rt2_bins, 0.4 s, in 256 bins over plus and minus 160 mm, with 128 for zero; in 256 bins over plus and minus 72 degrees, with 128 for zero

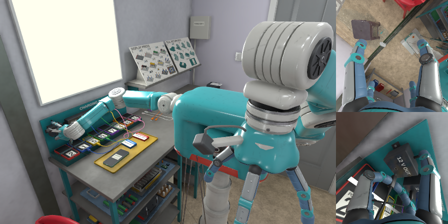R 328 -809 157, -10 -90 -43, -97 0 24, 6, tips 0 -9 111, 76 0 122, 0 10 111, -76 0 122. L 538 219 488, 0 -1 -100, 0 -100 1, 126, tips 0 73 123, 73 0 123, 0 -73 123, -73 0 123. Base. Camera 803 245 741, -75 -51 -42, -56 83 -2

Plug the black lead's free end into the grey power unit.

0 130 119 127 126 128 128 255 128 128 128 128 128 128 128 128 128 128 128 128 128 128 128 128 128 128 0 128 128 128 128 128 128 128 128 128 128 128 128 128 128 128
